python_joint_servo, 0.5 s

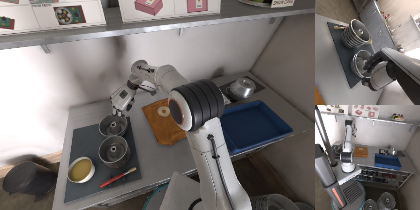R joints -51 39 78 -115 -83 69, 351 584 1011, 10 26 -96, -96 28 -3, 28, tips 21 42 176, 34 91 178, 9 91 178, -14 57 94, -31 56 85. Torso joints 583. Base. Head 26 50. Camera 10 193 1645, 58 28 -77, 44 -90 0
arm.servo_j([-0.897, 0.680, 1.362, -2.003, -1.446, 1.198])
arm.gripper.move(0.028)
arm.move_thumb(0.021, 0.042, 0.176)
arm.move_index(0.034, 0.091, 0.178)
arm.move_middle(0.009, 0.091, 0.178)
arm.move_ring(-0.014, 0.057, 0.094)
arm.move_little(-0.031, 0.056, 0.085)
torso.move(0.583)
base.move(0.000, 0.000, 0.000)
head.move(0.455, 0.873)

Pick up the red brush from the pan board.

arm.servo_j([-1.195, 0.745, 1.235, -2.029, -1.629, 1.430])
arm.move_thumb(0.022, 0.042, 0.176)
arm.move_middle(0.009, 0.092, 0.178)
arm.move_little(-0.030, 0.056, 0.085)
